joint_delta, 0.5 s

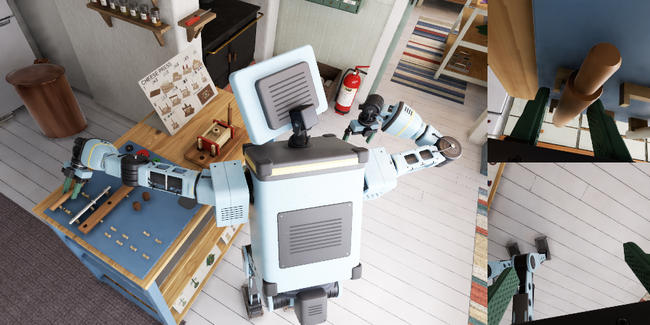R joints 139 90 -89 137 -77 102 -132, 326 -380 939, 1 -1 -100, 1 -100 1, 110. L joints 119 67 -114 30 69 -85 -73, 333 860 830, -52 47 -71, -66 -75 -1, 40. Torso joints 333. Base. Camera -501 345 1892, 63 -16 -76, -20 -98 4

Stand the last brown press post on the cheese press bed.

L499500501499501500500471 B500500500
